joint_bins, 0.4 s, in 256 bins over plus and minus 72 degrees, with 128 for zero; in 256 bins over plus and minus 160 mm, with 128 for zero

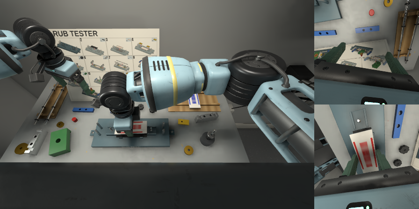R joints 106 -3 -97 93 82 -84 4, 376 100 61, 0 -1 -100, 100 4 0, 49. L joints 110 55 -89 97 -92 88 20, 519 328 120, 0 0 -100, 36 93 0, 110. Torso joints 437. Base. Head 0 56. Camera 168 1 516, 56 0 -83, 0 -100 0

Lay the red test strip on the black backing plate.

126 127 127 126 126 129 131 100 128 128 128 128 128 128 128 255 128 128 128 128 128 128
